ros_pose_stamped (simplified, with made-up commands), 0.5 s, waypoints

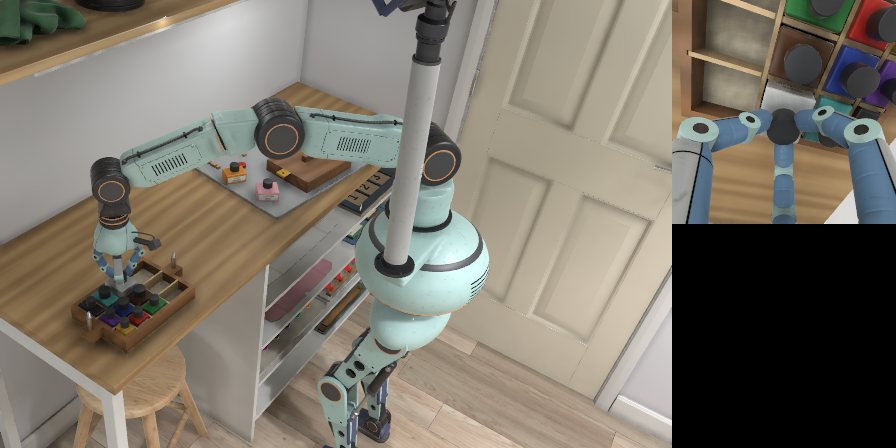R 429 546 79, -1 0 -100, 20 98 -1, 22, tips 0 -20 145, 16 9 145, -16 9 145. Base. Camera -463 1268 1115, 37 -71 -60, -83 -54 13
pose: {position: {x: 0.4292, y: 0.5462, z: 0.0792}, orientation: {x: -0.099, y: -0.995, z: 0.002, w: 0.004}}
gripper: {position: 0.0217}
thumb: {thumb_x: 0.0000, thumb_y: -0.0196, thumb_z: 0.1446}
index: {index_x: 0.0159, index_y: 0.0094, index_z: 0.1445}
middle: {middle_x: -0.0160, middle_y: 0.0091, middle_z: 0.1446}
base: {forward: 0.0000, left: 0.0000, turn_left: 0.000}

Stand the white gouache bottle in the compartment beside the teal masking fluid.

pose: {position: {x: 0.4299, y: 0.5456, z: 0.0672}, orientation: {x: -0.099, y: -0.995, z: 0.002, w: 0.004}}
gripper: {position: 0.0072}
thumb: {thumb_x: 0.0000, thumb_y: -0.0055, thumb_z: 0.1378}
index: {index_x: -0.0023, index_y: -0.0012, index_z: 0.1336}
middle: {middle_x: 0.0024, middle_y: -0.0010, middle_z: 0.1337}
base: {forward: 0.0000, left: 0.0001, turn_left: 0.000}
